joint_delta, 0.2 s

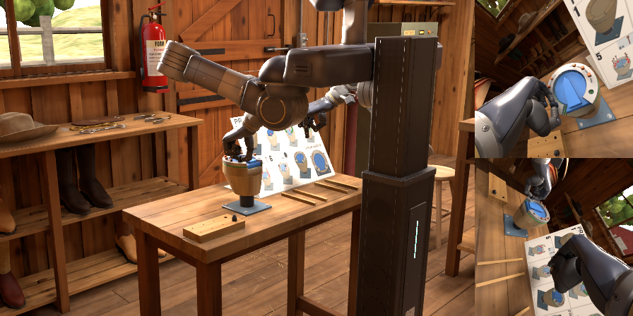R joints 89 46 -61 130 79 -89 -29, 369 -245 1018, 25 0 -97, 63 76 16, 0, tips 21 44 80, 17 48 125, 7 44 74, -10 40 66, -22 39 60. L joints 17 108 -107 119 62 -79 115, 408 40 966, 0 0 -100, -99 -12 0, 3, tips 17 -33 106, 18 -59 107, 6 -43 70, -10 -41 62, -21 -40 56. Torso joints 577. Base. Camera -748 1137 1394, 71 -66 -25, -69 -73 -1

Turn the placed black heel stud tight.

R500500500499500500500500t500500500i500500500m500500500r500500500l500500500 L623496510533444693237497t502484491i503515491m500500497r500500497l500500499 B500500500
